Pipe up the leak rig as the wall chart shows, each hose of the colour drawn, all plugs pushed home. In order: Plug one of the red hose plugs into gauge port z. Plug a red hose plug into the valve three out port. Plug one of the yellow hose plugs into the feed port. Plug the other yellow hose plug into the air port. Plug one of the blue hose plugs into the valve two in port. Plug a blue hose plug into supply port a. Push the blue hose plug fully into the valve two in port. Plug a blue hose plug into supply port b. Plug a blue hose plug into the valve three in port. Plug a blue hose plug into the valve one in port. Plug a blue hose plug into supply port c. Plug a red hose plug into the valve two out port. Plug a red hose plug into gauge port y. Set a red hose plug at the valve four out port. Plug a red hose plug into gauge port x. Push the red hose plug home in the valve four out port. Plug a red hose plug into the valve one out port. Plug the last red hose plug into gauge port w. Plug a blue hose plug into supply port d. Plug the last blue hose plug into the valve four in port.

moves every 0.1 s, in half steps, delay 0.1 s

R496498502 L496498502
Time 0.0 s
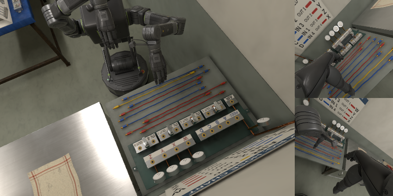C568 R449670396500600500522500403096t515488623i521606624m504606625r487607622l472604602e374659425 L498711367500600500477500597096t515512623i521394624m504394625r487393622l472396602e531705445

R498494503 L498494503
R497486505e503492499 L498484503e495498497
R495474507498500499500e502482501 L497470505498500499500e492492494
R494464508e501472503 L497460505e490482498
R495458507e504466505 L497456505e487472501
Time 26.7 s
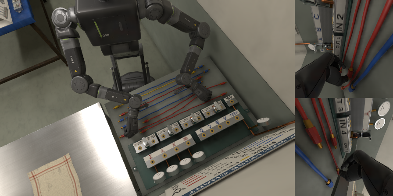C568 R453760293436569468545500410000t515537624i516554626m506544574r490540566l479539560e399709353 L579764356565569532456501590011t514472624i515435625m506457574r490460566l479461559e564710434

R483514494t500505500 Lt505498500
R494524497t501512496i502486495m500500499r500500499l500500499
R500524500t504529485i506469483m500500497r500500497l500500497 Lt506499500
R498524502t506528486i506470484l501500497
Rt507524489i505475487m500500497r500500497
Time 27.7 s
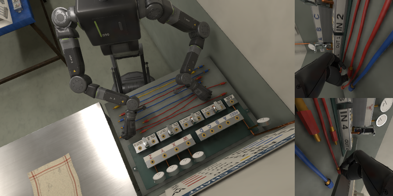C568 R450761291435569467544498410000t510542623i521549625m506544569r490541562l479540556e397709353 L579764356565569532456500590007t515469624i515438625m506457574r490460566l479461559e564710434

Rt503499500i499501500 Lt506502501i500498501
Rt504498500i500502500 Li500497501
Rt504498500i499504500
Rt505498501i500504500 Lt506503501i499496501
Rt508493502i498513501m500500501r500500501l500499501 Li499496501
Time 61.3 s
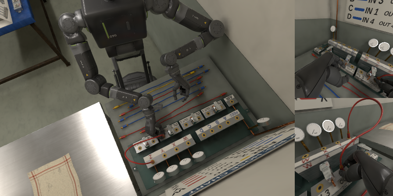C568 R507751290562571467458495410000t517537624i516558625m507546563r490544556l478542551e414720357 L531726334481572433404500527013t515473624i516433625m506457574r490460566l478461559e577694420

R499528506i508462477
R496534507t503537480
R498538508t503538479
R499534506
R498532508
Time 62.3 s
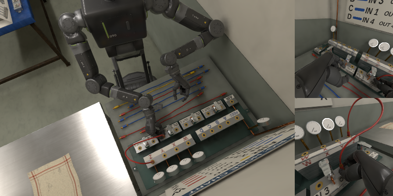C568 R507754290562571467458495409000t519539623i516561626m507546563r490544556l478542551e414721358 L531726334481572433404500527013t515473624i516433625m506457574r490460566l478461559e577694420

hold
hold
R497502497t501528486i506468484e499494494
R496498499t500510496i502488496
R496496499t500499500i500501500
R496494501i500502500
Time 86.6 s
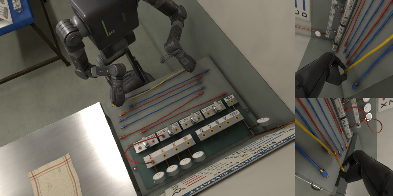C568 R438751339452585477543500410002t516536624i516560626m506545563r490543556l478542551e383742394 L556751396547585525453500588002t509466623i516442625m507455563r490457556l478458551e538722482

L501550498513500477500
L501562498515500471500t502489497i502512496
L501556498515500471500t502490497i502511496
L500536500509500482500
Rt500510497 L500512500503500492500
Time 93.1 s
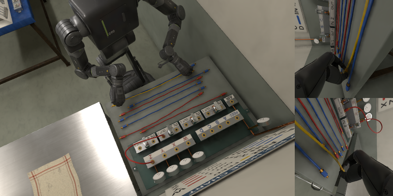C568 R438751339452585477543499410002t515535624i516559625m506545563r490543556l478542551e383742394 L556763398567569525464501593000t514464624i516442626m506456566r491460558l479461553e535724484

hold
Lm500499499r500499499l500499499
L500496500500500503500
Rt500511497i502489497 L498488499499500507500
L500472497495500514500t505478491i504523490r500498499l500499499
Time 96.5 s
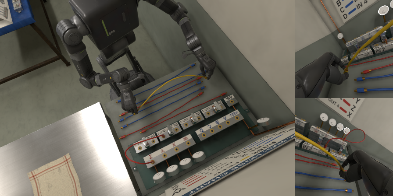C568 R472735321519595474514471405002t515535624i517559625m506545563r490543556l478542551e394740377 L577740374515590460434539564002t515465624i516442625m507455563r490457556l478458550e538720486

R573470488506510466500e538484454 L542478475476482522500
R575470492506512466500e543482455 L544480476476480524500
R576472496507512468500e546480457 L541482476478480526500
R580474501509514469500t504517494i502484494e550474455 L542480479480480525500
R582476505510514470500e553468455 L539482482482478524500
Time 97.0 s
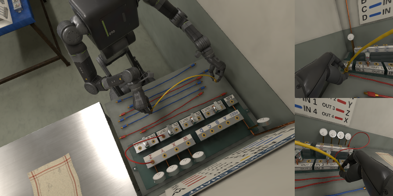C568 R493728319543587476496476403002t515535624i517559625m506545563r490543556l478542551e406736364 L588735367504582443417534544002t515465624i516442625m507455563r490457556l478458550e537723477

R584476509510516470500e561466461 L541482483483476525500
R584478512512516471500t504521492i503480492e570476488 L537484485486476525500
R591478517512516471500t503517494i502484494e583482516 L538482487487476523500
R597476522514516473500e590480527 L540484488489474524500
R600478524512516479500t503519493i502482493e588462510 L545484491491474521500
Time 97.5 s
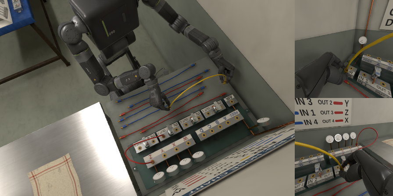C568 R521722323562575477475492404002t516535624i516559625m506545563r490543556l478542551e428728361 L600731362499573432403516518002t515465624i516442625m507455563r490457556l478458550e537725463

R600480527511516483500t503523491i504478491e589444490 L547486491492474517500
R598484530507514491500t504526489i505475489e587428482 L548494487497476510500i503517494
R591488533505514496500t504530486i505472486e587422486 L545510474501480506500t503481493i503518493
R560490524t505533484i506469484e562440492 L531530450502486501500
R525494510502504501500t505536482i507466481e528468496 L513552431t504477491i504522491
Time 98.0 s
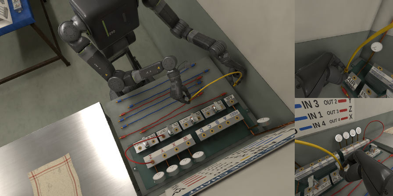C568 R544719330565571474463499407001t516536624i516558625m506545563r490543556l478542551e447714359 L612732357505571430400507500001t515465624i516442626m507455563r490457556l478458550e538722453

R503496502t505535482e510488497 L503554431501498498500t504474489i505526488
Rt504529487i505472486r500501499 L497544445t505471487i506529486
Rt503521492i504479492m500501499l500500499 L495534461t505468484i506532483
Rt502516494i502484494 L495526474t505465482i507535481
Ri499483493 L495516486t505468484i507532483m500500499
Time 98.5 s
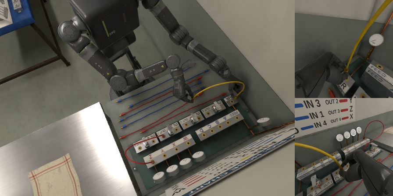C568 R546718331564572474462500407000t515537624i523558626m506546562r490543555l478542550e450710358 L613744343506572431400507498000t515464624i516442626m507455563r490457556l478458550e535719438

R499498502t505516494i496482492m500499500l500500501 L498506496t504476490i505525489m500499499
Ri501483493 L498500499t503484494i503517493r499499499
hold
hold
hold
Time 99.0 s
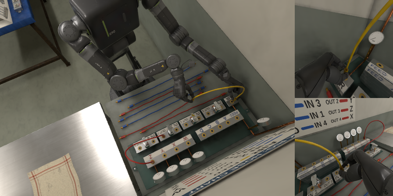C568 R546719331564572474462500407001t517536624i516559625m506545562r490544555l477542551e450710358 L614746341507572430400507498002t516464624i516441626m507454562r489456555l478458550e535718436

hold
hold
R494496501t501517494m500500501l501500500 L496494502
L495494504t502484494
R496496502 Lr500501500
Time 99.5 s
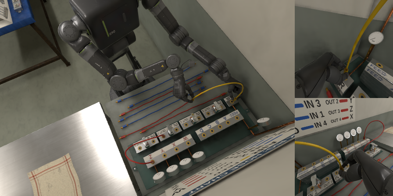C568 R546718331564572474462500407001t517536624i516559625m506545562r490544555l478542551e450710358 L613746341507572430400507498002t516464624i516441625m507454562r489456555l478458550e535718436

R496496502
hold
hold
Rt500517494
hold
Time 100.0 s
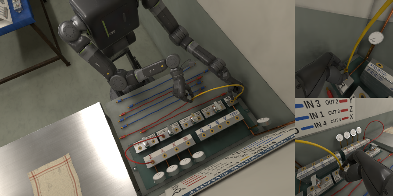C568 R545718331564572474462500407001t517536624i516559625m506545563r490544555l478542551e450710358 L613746342507572430400507498002t516465624i516442625m507454562r490457555l478458550e535719436

hold
hold
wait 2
L494504498500500503500
L491510495
L492510497
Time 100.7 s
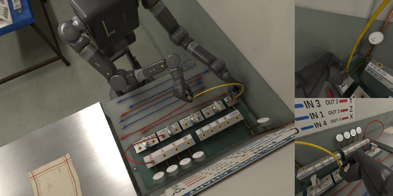C568 R545718331564572474462500407001t516536624i516559625m506545563r490544555l478542551e450710358 L613746342506572431400507498002t516465624i516442625m507454562r490457555l478458550e535719436

L496504499
L497504500
L497506500
L497506500
L497508500
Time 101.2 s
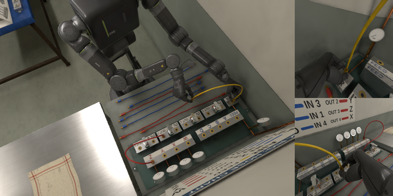C568 R545718331564572474462500407001t516536624i516559625m506545563r490544555l478542551e450710358 L613749341506572431400506498002t516465624i516442625m507454562r490457555l478458550e534719435

L497510500t501481493i503519493
L497512500t501478492i504522491
Rt500517494 L496512502502500501500t501474489i505526488
Lt502472487i506529485
Lt502469485i506533483
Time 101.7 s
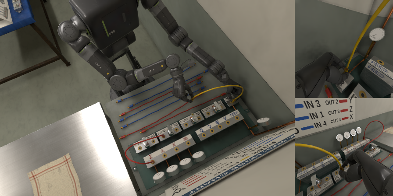C568 R545718331564572474462500407001t516536624i516559625m506545563r490544555l478542551e450710358 L613750341506571430400506498001t516464624i516441626m507454562r490457555l478458550e534719435

Lt503466482i507535480
hold
hold
hold
L496512502500500503500t504465481i508537478
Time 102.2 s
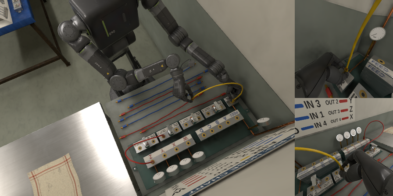C568 R545718331564572474462500407001t515536624i516559625m506545563r490544555l478542551e450710358 L613751341506571430400506498000t516463623i516441625m507454562r490457555l478458550e534719435

L494520501t504464480i508538477
L493528502i508539477
L492534504503500502500t503464480
L492538504
L490540503
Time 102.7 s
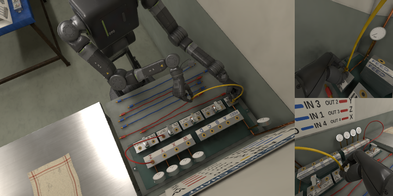C568 R545718331564572474462500407001t515536624i516559625m506545563r490544555l478542551e450710358 L613752341506570429400506498000t517462623i516441626m507454562r490457555l478458550e534719435

L490536503
hold
L494520501
L497510500
L498510499
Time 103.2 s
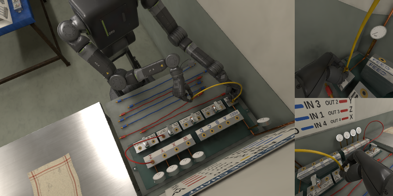C568 R545718331564572474462500407001t515536624i516559625m506545563r490544555l478542551e450710358 L612753341505571429400506498000t517462623i516440626m507454562r490457555l478458550e534719435

L497510500
hold
hold
L497504500t503472486i506532484
L497498500t501490497i502512497e506496505
L497496500t500501500i500499500
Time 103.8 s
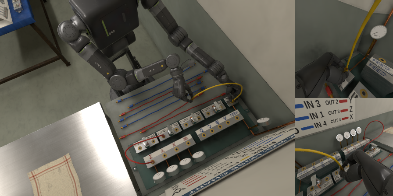C568 R545718331564572474462500407001t515536624i516559625m506545563r490544555l478542551e450710358 L612752341505571430400505498000t517462623i516441626m507454562r490457555l478458550e534719434

L496494502t500501500i500499500
L495488509t500501499i499498499
L496476522t500501499i500498499
L495458539t500506500i500495499m500500502r500501502l500501501
L494444554t499507501m500503504r501503503l501503503
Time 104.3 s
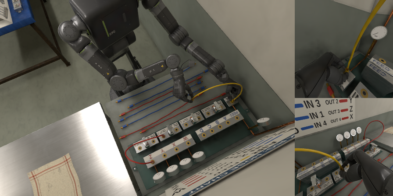C568 R545718331564572474462500407001t515536624i516559625m506545563r490544555l478542551e450710358 L612750344504572431400504498005t517465623i516437625m507454562r490457555l478458550e535721440

L494446561i499497500m500503506r500500505l500501504
L494456564t499503501m500502508r500501504l501501506
L492458569r500500506l501501505
L484456576500502500500m500500502r500501505l500500503
L461460571500506500500i500501500m500500502r500500504l500500502
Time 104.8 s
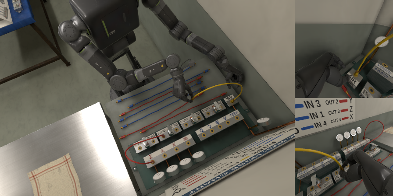C568 R545718331564572474462500407001t515536624i516559625m506545563r490544555l478542551e450710358 L611738359505572431400504498012t516472624i515433625m507458571r490459562l479461557e536724452

L439470559502510501500l500500502e491512577
L416490531500514503500r500500502e482516559
L404504504500516503500m499499501r500500501
L400514489500516503500m499499501
L399514483500516503500m500499501
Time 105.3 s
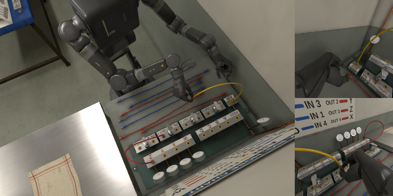C568 R546718331564572474462500407001t515536624i516559625m506545563r490544555l478542551e450710358 L592734370497572431400504508012t516472624i515433625m506457573r490460566l478461560e530730469

L401514484500514503500m500499501
L400514486500514503500
L401514487500514503500
L403514488500514503500e469514514
L411512487499514502500
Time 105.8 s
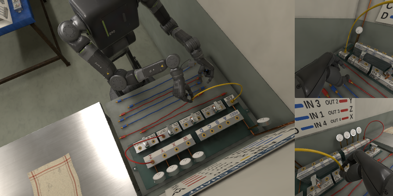C568 R545718331564572474462500407001t515536624i516559625m506545563r490544555l478542551e450710358 L569738366488572432402502519013t516472624i515433625m506456574r490460566l478461560e521735471

Rt503517494 L426510488499512502500
L451506492
L476502499502504501500
hold
L497498500
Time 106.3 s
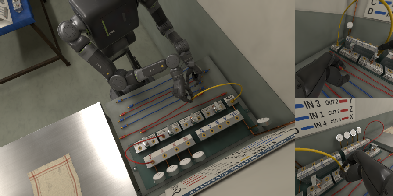C568 R545718331564572474462500407001t515535624i516559625m506545563r490544555l478542551e450710358 L553741364482572433404500527013t516472624i515433625m506456574r490460566l478461560e515737473

hold
hold
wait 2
Le477510490
Le454518477
Le443520469
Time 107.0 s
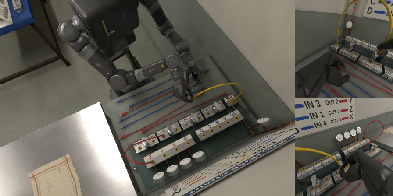C568 R545718331564572474462500407001t515535624i516559625m506545563r490544555l478542551e450710358 L553741364481572433404500527013t516472624i515433625m506456574r490460566l478461560e514738472

Le443518466
Le454514472
hold
hold
hold
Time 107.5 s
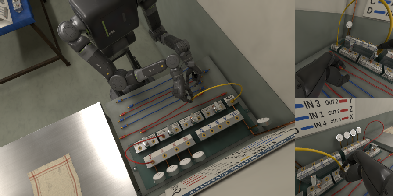C568 R545718331564572474462500407001t515535624i516559625m506545563r490544555l478542551e450710358 L552741364481572433404500527013t516472624i515433625m506456574r490460566l478461560e503741465

B504504500
B513513500
B525523499
L510504497499500502500 B534532499
B540539499
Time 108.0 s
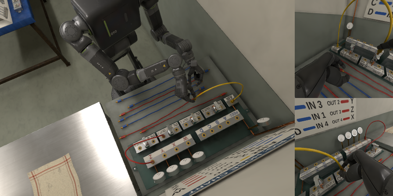C568 R550717330565571473462500407001t515535624i516559625m506545563r490544555l478542551e457710357 L557740363482572433404501527013t516472624i515433625m506456574r490460566l478461560e510741464

B542541499
B542540499
B538536499
B531529499
B521520499
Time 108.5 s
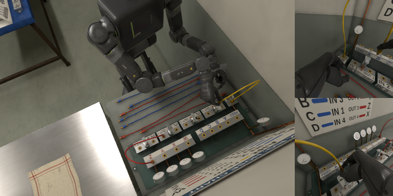C568 R582719325564572473462500408001t515535624i516559625m506545563r490544555l478542551e486710353 L589741358481572433404500528013t516472624i515433625m506456574r490460566l478461560e539741459

B510510499
hold
hold
hold
hold
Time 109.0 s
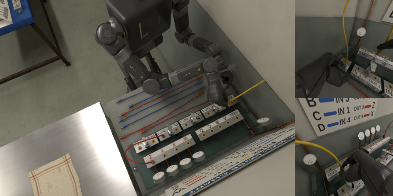C568 R588718324564572473462500408001t515535624i516559625m506545563r490544555l478542551e493710351 L595740357481572433404500528013t516472624i515433625m506456574r490460566l478461560e546741458

hold
hold
hold
hold
hold
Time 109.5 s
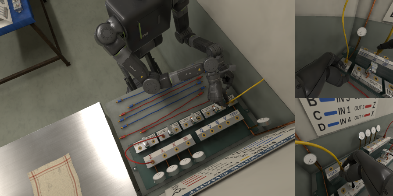C568 R589718324564572473462500408001t515535624i516559625m506545563r490544555l478542551e494710352 L596741357481572433404500528013t516472624i515433625m506456574r490460566l478461560e547741458

R497498500 L497498500
hold
hold
hold
hold
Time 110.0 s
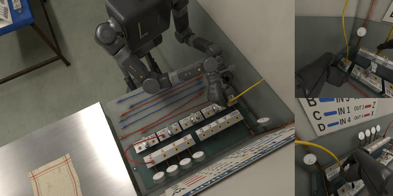C568 R589718324564572473462500408001t515535624i516559625m506545563r490544555l478542551e494710352 L596741357481572433404500528013t516472624i515433625m506456574r490460566l478461560e547741458

R494488485500490500500e487492475
R494480468500480500500e474480448
R499474452501474498500t502519493i503481493e465470433
R509478449503472500500t502517494i503483494e470464440
R535492454501476498500t502519493i503481492e498462466
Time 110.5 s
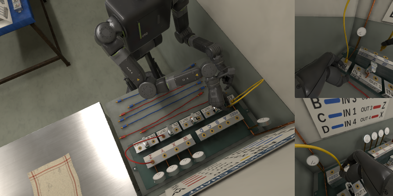C568 R590714316568572485477500403001t515536624i516559625m506545563r490544555l478542551e488704340 L596741356481572433404500528013t516472624i515433625m506456574r490460566l478461560e547741458

R563514467501484498500t502523491i504478490e527452488
R572532482t503526489i505474488e545448504
R564538488t504530487i505472486e549452515
R544542496t506532485i504469483e538466516
R525538497t508535482i506466480e526478515
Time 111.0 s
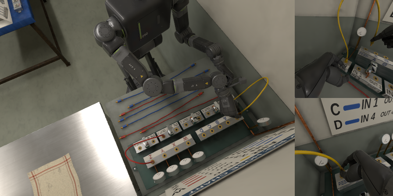C568 R605722311569572490484501401000t513536624i517558625m506545563r490544555l478542551e496694340 L596741357481572433404500528013t516472624i515433625m506456574r490460566l478461560e547741458

R510526497e514486508
R501510498i507466481e508490503
Rt508532484i506469483
R499498502t507525490i504476489m500500499
Rt506517494i502483493m500501499l500500499
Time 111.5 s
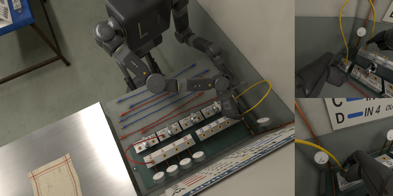C568 R607727310569572490484501401000t513536624i517558625m506545563r490544555l478542551e499691342 L596741356481572433404500528013t516472624i515433625m506456574r490460566l478461560e547741458

Rt506516494
Rt505517494i502484494
Rt503517494l501500501
hold
hold
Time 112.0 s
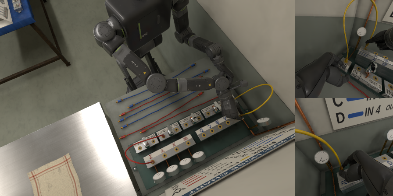C568 R608727310569572490484501401002t517536624i516559625m506546562r490544555l478542550e499691342 L596741357481572433404500528013t516472624i515433625m506456574r490460566l478461560e547741458

hold
hold
hold
Rt501517494m500499501
hold
